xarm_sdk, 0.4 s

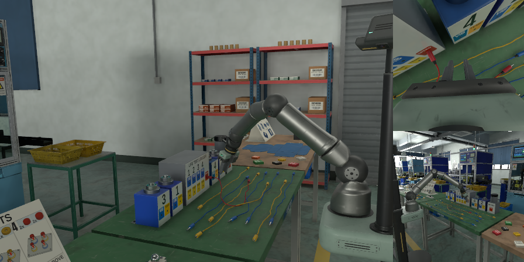R 657 -274 98, 39 -16 -91, -40 -92 0, 24. Base. Camera 52 1442 587, 40 -91 -15, -92 -40 -3
arm.set_servo_cartesian([657.1, -274.1, 98.1, -179.7, -25.0, -23.6])
arm.set_gripper_position(186)
base.move(0.0, 0.0, 0.0)

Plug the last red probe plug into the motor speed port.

arm.set_servo_cartesian([626.6, -316.5, 87.7, -180.0, -24.9, -40.5])
base.move(0.0, 0.1, 0.0)
